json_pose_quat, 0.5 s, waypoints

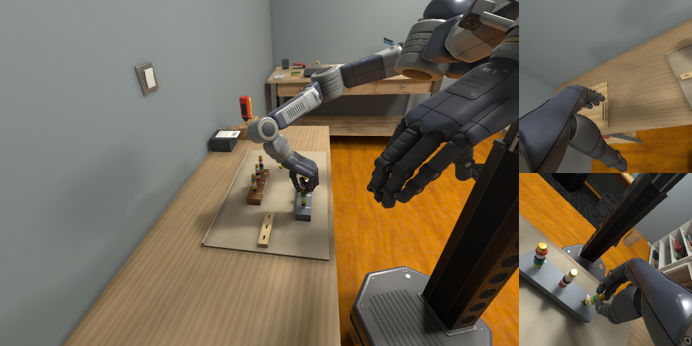R 473 -150 921, 0 0 -100, -97 23 0, 8, tips 15 33 125, 24 57 125, 7 55 126, -10 40 66, -21 39 60. L 443 231 1206, 0 0 -100, -100 0 0, 96, tips 15 12 123, 21 -106 124, 4 -106 125, -13 -107 122, -28 -104 102. Base. Camera 669 457 1402, -9 -83 -55, -98 15 -8
{"right": {"position": [0.473, -0.150, 0.921], "rotation": [0.002, -0.620, 0.785, 0.001], "gripper": 0.008, "thumb": [0.015, 0.033, 0.125], "index": [0.024, 0.057, 0.125], "middle": [0.007, 0.055, 0.126], "ring": [-0.010, 0.040, 0.066], "little": [-0.021, 0.039, 0.060]}, "left": {"position": [0.443, 0.231, 1.206], "rotation": [0.001, 0.707, -0.707, -0.001], "gripper": 0.096, "thumb": [0.015, 0.012, 0.123], "index": [0.021, -0.106, 0.124], "middle": [0.004, -0.106, 0.125], "ring": [-0.013, -0.107, 0.122], "little": [-0.028, -0.104, 0.102]}, "base": [0.000, 0.000, 0.000]}

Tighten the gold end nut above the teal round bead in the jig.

{"right": {"position": [0.472, -0.155, 0.921], "rotation": [0.000, -0.124, 0.992, 0.002], "gripper": 0.000, "thumb": [0.016, 0.047, 0.120], "index": [0.022, 0.049, 0.123], "middle": [0.006, 0.051, 0.123], "ring": [-0.010, 0.040, 0.062], "little": [-0.020, 0.040, 0.056]}, "left": {"position": [0.443, 0.230, 1.206], "rotation": [0.000, 0.707, -0.707, -0.001]}}
